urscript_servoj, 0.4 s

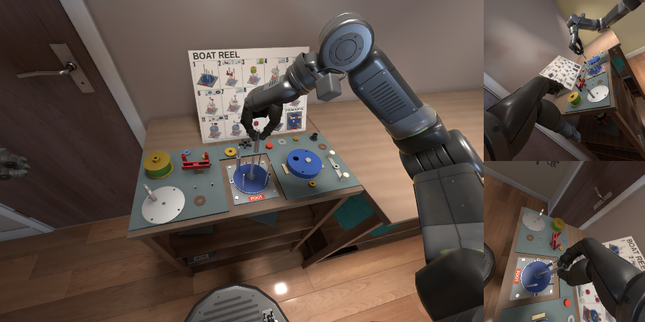R joints 87 48 -49 111 95 -85 -1, 457 -138 188, 0 1 -100, 44 90 1, 3, tips 15 37 124, 24 54 125, 6 57 125, -10 42 58, -22 41 53. L joints 88 100 -71 108 154 -62 -68, 388 345 186, 21 -45 -86, -37 78 -50, 96, tips 15 12 123, 21 -106 124, 4 -106 125, -13 -107 122, -28 -104 102. Torso joints 181. Base. Head -13 40. Camera 156 -18 459, 63 -17 -76, -22 -97 4
servoj([1.5252, 0.8298, -0.8510, 1.9430, 1.6643, -1.4912, -0.0256]) # right
rq_move(247) # right
set_thumb([0.015, 0.037, 0.124]) # right
set_index([0.024, 0.054, 0.125]) # right
set_middle([0.006, 0.057, 0.125]) # right
set_ring([-0.010, 0.042, 0.058]) # right
set_little([-0.022, 0.041, 0.053]) # right
servoj([1.5398, 1.7420, -1.2404, 1.8927, 2.6848, -1.0819, -1.1932]) # left
rq_move(0) # left
set_thumb([0.015, 0.012, 0.123]) # left
set_index([0.021, -0.106, 0.124]) # left
set_middle([0.004, -0.106, 0.125]) # left
set_ring([-0.013, -0.107, 0.122]) # left
set_little([-0.028, -0.104, 0.102]) # left
set_torso([0.181])
set_base([0.000, 0.000, 0.0000])
set_head([-0.2266, 0.6973])

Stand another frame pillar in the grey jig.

servoj([1.4461, 0.8740, -0.8620, 1.8844, 1.6077, -1.4381, -0.1047]) # right
rq_move(255) # right
set_thumb([0.015, 0.045, 0.122]) # right
set_index([0.023, 0.050, 0.125]) # right
set_middle([0.006, 0.053, 0.123]) # right
set_little([-0.021, 0.041, 0.053]) # right
servoj([1.5400, 1.7421, -1.2397, 1.8929, 2.6842, -1.0824, -1.1920]) # left
set_base([0.000, 0.000, -0.0001])
set_head([-0.2296, 0.6972])
